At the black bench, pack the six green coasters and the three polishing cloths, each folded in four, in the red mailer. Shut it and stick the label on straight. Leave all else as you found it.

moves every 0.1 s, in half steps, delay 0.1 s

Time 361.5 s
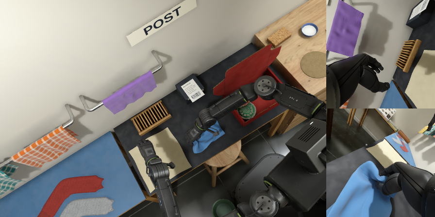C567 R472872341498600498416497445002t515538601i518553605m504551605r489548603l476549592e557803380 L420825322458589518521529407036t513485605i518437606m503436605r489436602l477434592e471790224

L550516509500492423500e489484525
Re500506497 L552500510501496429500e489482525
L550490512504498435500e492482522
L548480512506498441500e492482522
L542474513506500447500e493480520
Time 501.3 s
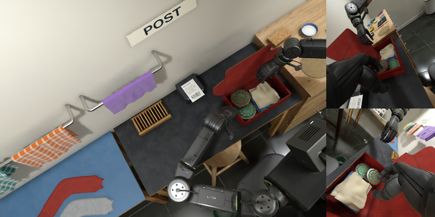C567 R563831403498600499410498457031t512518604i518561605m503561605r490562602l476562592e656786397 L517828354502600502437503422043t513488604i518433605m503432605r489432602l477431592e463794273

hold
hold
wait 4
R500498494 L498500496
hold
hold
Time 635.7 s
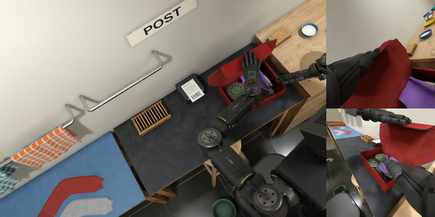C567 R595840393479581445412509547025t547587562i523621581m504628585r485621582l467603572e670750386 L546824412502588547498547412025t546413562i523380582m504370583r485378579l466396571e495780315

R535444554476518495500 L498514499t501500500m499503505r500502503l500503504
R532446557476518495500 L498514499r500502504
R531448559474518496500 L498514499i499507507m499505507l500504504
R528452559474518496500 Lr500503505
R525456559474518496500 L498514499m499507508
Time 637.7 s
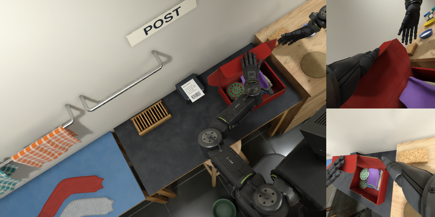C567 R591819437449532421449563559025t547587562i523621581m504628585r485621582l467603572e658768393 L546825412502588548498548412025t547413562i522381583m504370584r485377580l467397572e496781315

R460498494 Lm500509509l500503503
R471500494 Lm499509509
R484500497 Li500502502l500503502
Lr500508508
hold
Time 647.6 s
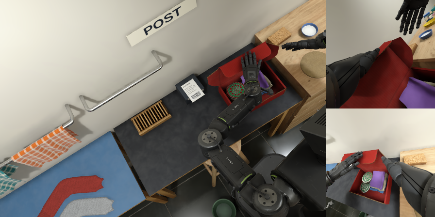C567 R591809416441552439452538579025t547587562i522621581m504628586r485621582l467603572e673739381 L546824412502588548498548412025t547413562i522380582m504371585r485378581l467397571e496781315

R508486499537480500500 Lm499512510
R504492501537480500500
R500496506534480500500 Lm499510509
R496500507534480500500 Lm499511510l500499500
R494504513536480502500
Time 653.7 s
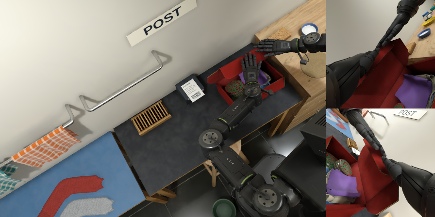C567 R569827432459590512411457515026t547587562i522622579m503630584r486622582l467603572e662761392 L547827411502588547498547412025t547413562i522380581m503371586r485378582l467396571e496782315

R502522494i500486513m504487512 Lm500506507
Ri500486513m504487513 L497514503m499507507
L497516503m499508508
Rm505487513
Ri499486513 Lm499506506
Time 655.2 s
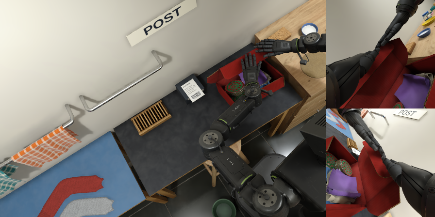C567 R569827432459590512411457515024t547587562i523619583m503629585r486622582l467603572e662761392 L546828411502588547498547412025t547413562i522380581m504371585r485377581l467396571e497782314

R503520497i498488510m507485514 L496508505
R503518497
R501516498i497489510 L495508506
R503516497i497489510 L496506505
R504516498i496491509e497508500 L496506505
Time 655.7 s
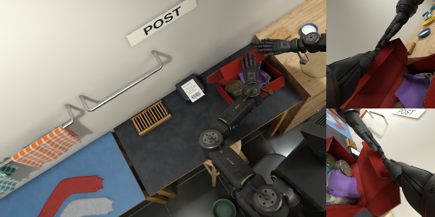C567 R569827433458590510411457517023t547587562i524618584m504628586r486622582l467603572e662761392 L546827411502588547498547412024t547413562i522380581m504372586r485379582l467396571e497782315

R504514498i496491508 L496504505r499510509
R504516498i495491508 Lr499510509
R503510500m504489509 L496502502r499508507
R506502500i494494505m503493505 L497498500m500497497r498506504
R506500500i494496503m503496503 L498496499m501495495r498503502
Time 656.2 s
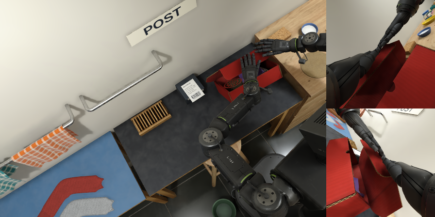C567 R568828433459591508411459519018t547587562i524614588m506621594r486622582l467603572e662762392 L546828413503589545498545411022t547413562i522380581m503376591r486386589l467396571e497781315

R504500498i494497502m502497502 L498496499
R502500501i495498502m502498501e501504498 L497496500r498500500
Ri495497502m501499500e503506497 Lm500499499r498500500
R502500501i496498502m501500500 L499496502r498499500
Ri496498502 L499496502r498498499
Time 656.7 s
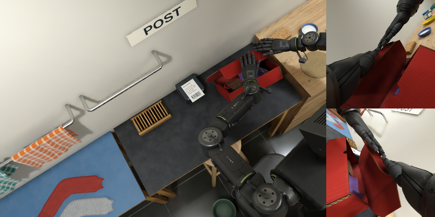C567 R568827433460591508411459519019t547587562i522616586m506621593r486622582l467603572e662762392 L545827413503590544498544410025t547413562i522380581m504371586r486385588l467396571e496780316

Ri497499501m501500500 Lr498499499
Rm501501499 Lr498499499
Ri498498502m501501499 Lr499498498
Ri499498502 Lr499498498
Ri499497502m501500500 Lr500498498
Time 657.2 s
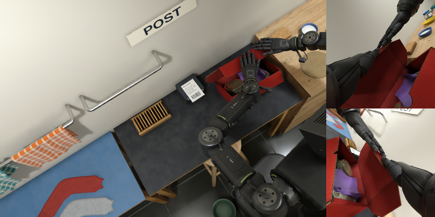C567 R568826434460591508411459519023t547587562i520620582m504626589r486622582l467603572e662762392 L545826413503590544498544410025t547413562i522380581m504371586r484380584l467396571e496780316

R503504497m501501499
Ri500496504m501501499
Ri500496504 Lr501499499
Ri500494506m501500500
Rt499500501i500494507 Lr501501500
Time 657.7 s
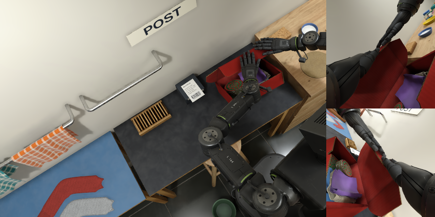C567 R568826434460591508411459520025t547587562i521622579m504628586r486622582l467603572e662762392 L545826413503590544498544410025t547413562i522379581m504371585r484377581l467396571e496780316

Ri501494507 Lm500501501r501501501
hold
Rt501499501i501495506m500500499 L498502499
Lr500501501
Rm499501499
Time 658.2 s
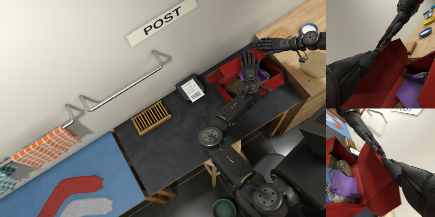C567 R569826434460591508411459520025t547587563i522622580m505628586r486622582l467603572e662762392 L545826413503590544498544410025t547413562i522379581m504371585r485377581l467396571e496780316

Ri501494507m499501500 Lm500502502
hold
Rt500500499 Li501501501r500501502
Rt499500499
R500502497t499501499 L498498499m499502502
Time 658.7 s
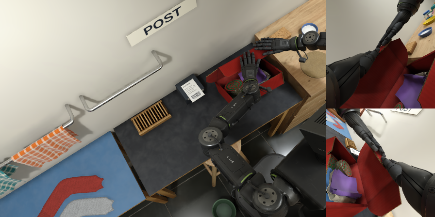C567 R569826434460591508411459520026t547587563i522622580m504629585r486622582l467603572e662762391 L545826413503590544498544410025t547413562i523380581m504371585r485377581l467396571e496780316

hold
R500500497i501494507 L498496499m499502503
R503500497 L498496499m499502503
R503500497i502494506 L498494499i499500500r500501501
R501500496i502492508 Lm500502502
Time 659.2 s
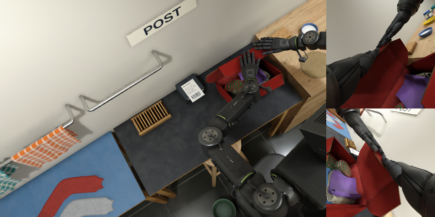C567 R568826434460591508411459520025t547588562i522621581m504629586r486622582l467603572e662762392 L545826413503590544498544410025t547413562i523380582m503371586r485378582l467396571e496779316

R500500497i501493507 L498496499m500501501r500501500
R500500497i501495505 L500496500r500500499
R501500498i501495505 L500496500r500501499
R503500497 L498496499m499501501r499500500
R501500496 L500496497r500500501
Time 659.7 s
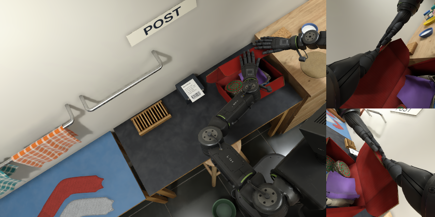C567 R568825434460591508411459520025t547588562i523621581m504629586r486622582l467603572e662762392 L545825414503590544498544410025t547413562i522380581m504371586r485379581l467396571e496779316

R501500496 L500496497r500499500
R500500497i501494506 L498494499
R500500497
R500500497 L498496499
R500500497 L498496499m499501501
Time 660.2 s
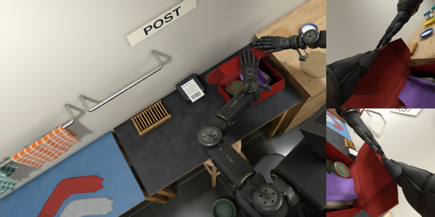C567 R568824434460591508411459520024t547588562i523620581m504629586r486622582l467603572e662761392 L545824414503590544498544410025t547413562i522380581m504372586r485378581l467396571e496778316

R501500496t500500501 L498494499
R501500496i500495505
R500500497t500499501 L500494497m499500500
R501500498t501499501 Lm500500499
Rt500500501
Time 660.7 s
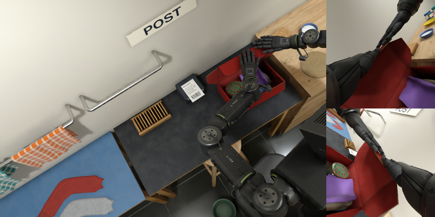C567 R568823434460591508411459520025t547587563i523620582m504629586r486622582l467603572e663761392 L545823414503590544498544410024t547413562i522380581m503372586r485378581l467396571e496778316

L498498499m501499500
Ri499495505
Rt499500500
Ri499495505 Lm500500499
Lm500499498
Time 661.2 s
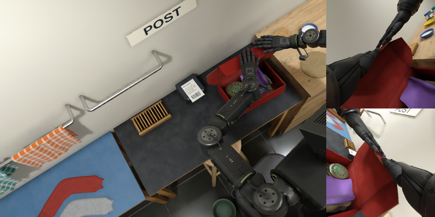C567 R568823434460591508411459520025t546587563i523620582m504629586r486622582l467603572e663761392 L545823414503590544498544410025t547413562i522380581m504371586r485378581l467396571e496777316

hold
Rt499500500 Lm500499499
hold
L500498494e497494500
Rt501500500i499495506 L500492484m500498498e491490498
Rt502500500 L501484472
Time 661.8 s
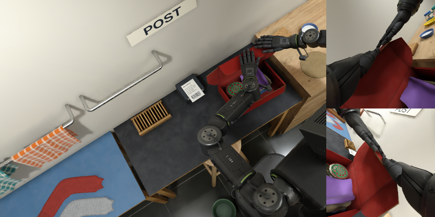C567 R568823434460591508411459520025t545587562i523620581m504629586r486622582l467603572e663761392 L545823414503590544498544410025t547413562i522380581m504371585r485378581l467396571e495777316

Rt501500500 L503476457
Rt501499501i499495505 L502474449
Rt501499501i499496505 L502476443
L500482439498500499500
Ri499496504 L501492435493502496500
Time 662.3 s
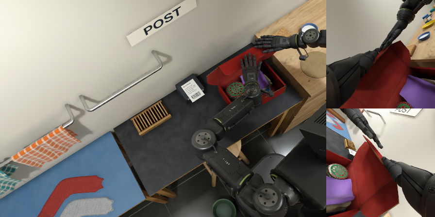C567 R568823434460591508411459520025t546587562i523621581m504629586r486622582l467603572e663761392 L545818404503590544498544410025t547413562i522380581m504370585r485378581l467396571e490776312

Ri499495505 L504500432488502492500e468490473
L503506429485504493500e470486474
Ri499496504 L503508429485504493500
L502512428485504493500
L503516429485502490500
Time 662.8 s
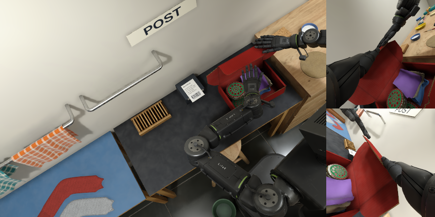C567 R568822434460591508411459519025t547587563i522620582m504629586r486622582l467603572e663761392 L546818390508593537498537407025t547413562i522380581m504370585r485378581l467396571e483774306

Ri500496503 L504518432485502490500
Ri500496503 L503520439484502491500
Ri500496502 L499522446484504491500
Ri500497502 L498524456484504491500e486496480
Ri500497501 L497530463485504490500e489498482
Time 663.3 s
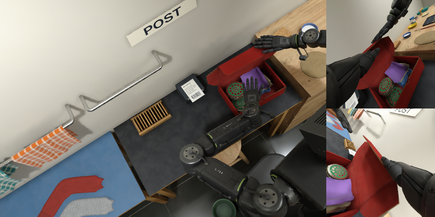C567 R568823434460591508411459519025t547587563i522620581m504629586r486622582l467603572e663761392 L546823376515595526499527404025t547413562i522380581m504370585r485378581l467396571e478776299

Rt499501500i500496503 L496536468484504491500e491498486
Ri500495503 L495546472484504491500e495506488
Ri499496503 L495554475484504491500e499512489
Rt501500500 L496562478485502490500e501514490
Rt499500500i499497504 L497568479485502490500e504518493
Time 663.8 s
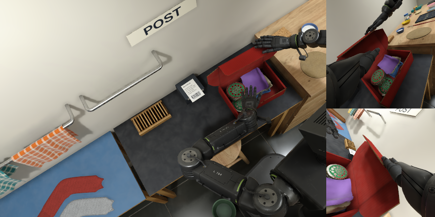C567 R568823434460591508411459519024t547588562i523620579m504629586r486622582l467603572e663761392 L546832369522597515497515401025t547413562i522380581m504370585r485378581l467396571e477776295

Rt499500501i499497505 L496570480484502488500e505520494
Rt499500501 L496568480484504491500e507520495
Rt500500501i498496505 L494562482485504493500e507516498
Rt499500501i498496505 L496554483488502492500e506512500
Rt500499501 L496542486491502495500e504508501
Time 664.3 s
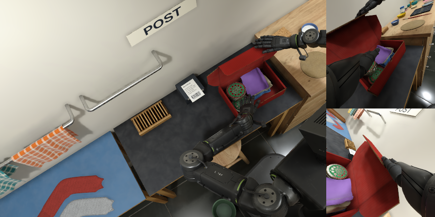C567 R568823434460591508411459519025t547588562i523621580m504629586r486622582l467603572e663761392 L545846366528596504496505400025t547413562i522380581m504370585r485378581l467396571e478780294

Ri498495505 L498528490493500496500
Ri499495506 L498514493
L501506496498500499500
Rt499500500
Rt501500500
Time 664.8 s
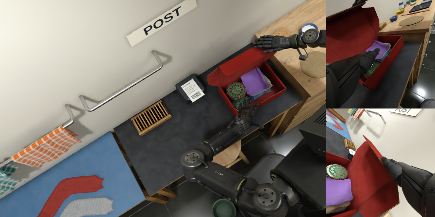C567 R568823434460591508411459519025t546587562i523621581m504629586r486622582l467603572e663761392 L545852364531595499496500400025t547413562i522380581m504370585r485378581l467396571e478782294

L498498499
L498500499
Rt500500501 L500502497
L500506497
Rt501499501 L501506496
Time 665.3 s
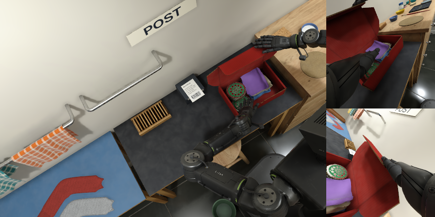C567 R568823434460591508411459520025t547587562i523621581m504629586r486622582l467603572e663761392 L545852364531595499495500400025t547413562i522380581m504370585r485378581l467396571e478782294

Rt497501501 L500508497
L500508497
Rt499500500i499495506 L500508497
Rt501499500i499495506 L501508496
L501508496
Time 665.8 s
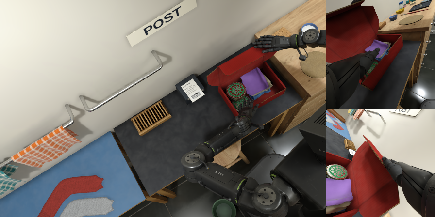C567 R568823434460591508411459520025t545588562i522621581m504629586r486622582l467603572e663761392 L545854363531595499495500400025t547413562i522380581m504370585r485378581l467396571e479783293

Ri499496505 L501508496
Rt502499501 L501506496
Rt503499501i499495506 L500506497
L500506497
Rt501499500 L500508497
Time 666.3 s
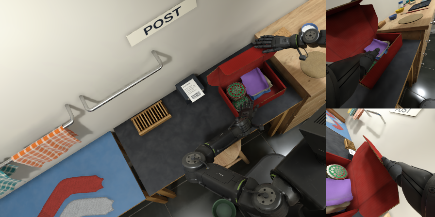C567 R568823434460591508411459520025t547587563i522621581m504629586r486622582l467603572e663761392 L545855363531595499495500400025t547413562i522380581m504370585r485378581l467396571e479784293

L500508497
Ri500495505 L501508496
Rt500500501 L501508496
Ri500495504 L501508496
Ri500496504 L500508497
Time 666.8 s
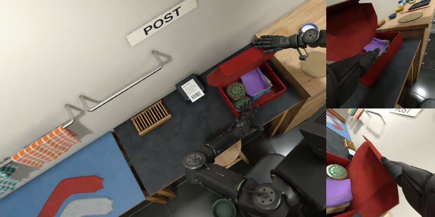C567 R568822435460591508411459520025t547587563i522620582m504629586r486622582l467603572e663761392 L545857363531595499496500400025t547413562i522380581m504370585r485378581l467396571e480786293

Ri500496503 L501508498
Rt501500500i500496503 L501506498
Ri500496503 L500506497
Rt501500499i500497502 L500506497
Rt501500499i501497501 L500508497
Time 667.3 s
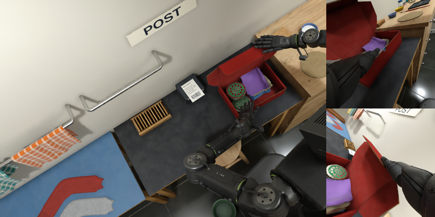C567 R568823435460591508411459520025t547587563i522620582m504629586r486622582l467603572e663761392 L546859362531595499495500400025t547413562i522380581m504370585r485378581l467396571e480787292

Rt499500500i501498500 L500508497
Ri501498500 L500508497
Ri500497501 L500508497
L501508496
L503508497
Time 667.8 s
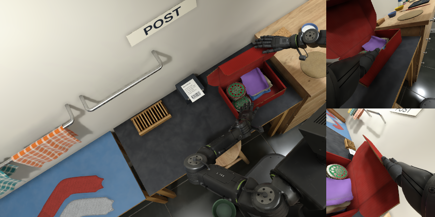C567 R568823434460591508411459520025t548587562i523621579m504629586r486622582l467603572e663761392 L545861362531595499495500400025t547413562i522380581m504370585r485378581l467396571e481788292

Rt500500501i499498503 L501508498
Ri499498504 L500508497
Rt498500501 L500508497
Ri498497504 L500508497
Rt498500501i498497504 L500508497
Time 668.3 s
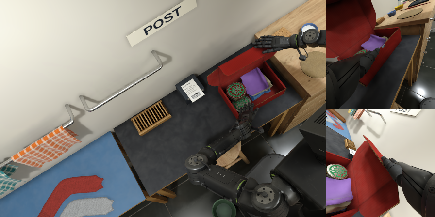C567 R568823434460591508411459519025t547587562i523621579m504629586r486622582l467603572e663761392 L546863362531595499496500400025t547413562i522380581m504370585r485378581l467396571e482789292

Ri498497504 L500506497
Rt498500501i499496505
hold
Ri499496505 Lm500501500
Rt500500501
Ri499496505
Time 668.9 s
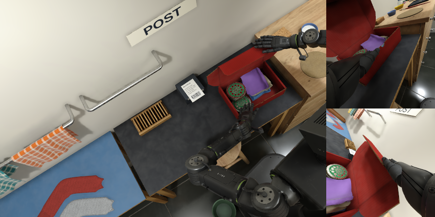C567 R568823434460591508411459519025t545588563i522621580m504629586r486622582l467603572e663761392 L546864362531595499496500400025t547413562i522379581m504371586r485378581l467396571e482790291

Li501500501
Ri499496505
R501506496 L500502497m500499498
R501508496t501500500i499495506 L503504497i500501501m500499497
Ri499496505 Li500502502
R501510498i500496505 L501504496m500499497
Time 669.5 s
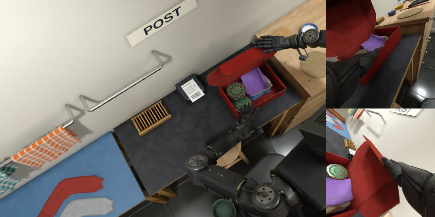C567 R568823434460591508411459520025t545588563i522622580m504629586r486622582l467603572e663761392 L546864362531595499496501400025t547413562i523378580m504372587r485378581l467396571e482790291

Rt501499501 L500504497i500502502m500498496
R499510502i500494507 Li500501501
R497510503 Li499502501m500497497
R496510505t502499501 Li499501500
R499510504i500493507m500501499 Li499501501
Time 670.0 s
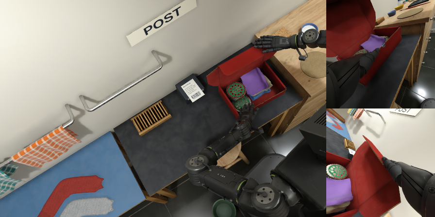C567 R568824435459591508411459520025t545588563i522622580m504629585r486622582l467603572e662762392 L546864362531595500496501400024t547413562i523379582m504372587r485378581l467396571e482791291

R499510504 Lm500499499
R499510504t502499500i500494506m500499501 Li499500499
R499510504i500492508m500500499 Li499501499
R499510504m500499500 Li499501500m500500499
R497510503m500499501 Li499500498
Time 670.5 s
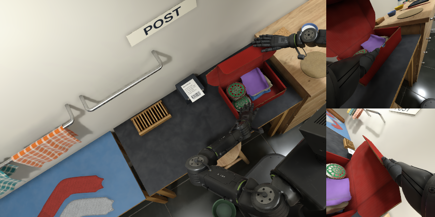C567 R567824437459591508411458520026t547587562i523622579m504629585r486622582l467603572e661763392 L546864362531595500496501400025t547413562i523379582m504370584r485378581l467396571e482791291

R496510505 Li499499497
R496510505 Li499500497m500499498
R498510506 Li500499496m500499498
R499510504 Lm500499499
R499510502 Li501500500
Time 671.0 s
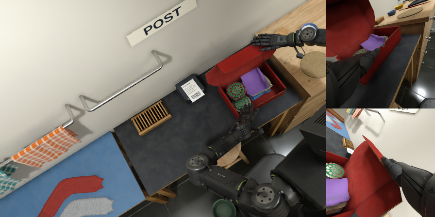C567 R566824438459591508411458520026t547587562i523622579m504629586r486622582l467603572e660764393 L546865362531595499496501400024t547413562i522379580m504372587r485378581l467396571e482791291

R500510500i499491509 Li501499500m500499498
Li500499501m500497496
Ri499491510 Li500501502m500499499
Li500502503
Ri499490510 Lm500498497
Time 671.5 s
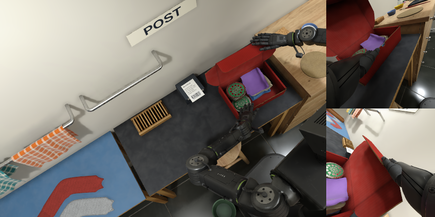C567 R566825439459591508411458520026t547587562i523622578m504629586r486622582l467603572e659765393 L546865362531595499496500400026t547413562i523378579m504371586r485378581l467396571e482791292

Rt501499501i499489511
Ri499489512
Ri500489511 Lm500498498
Ri500488512
Ri500487512
Ri500487513
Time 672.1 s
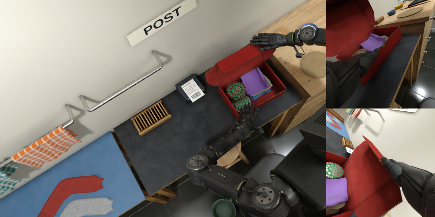C567 R565824439459591508411458520026t547587563i522622580m504629586r486622582l467603572e659765393 L546865362531595499495500400026t547413562i523379581m504369584r485378581l467396571e482791292

R503512497 L498498499
R503514497 L498496499m500501500
hold
R503514497 L500496500m500501501
R504514495t501500500i500486513
R504516495i500486514 L500496500
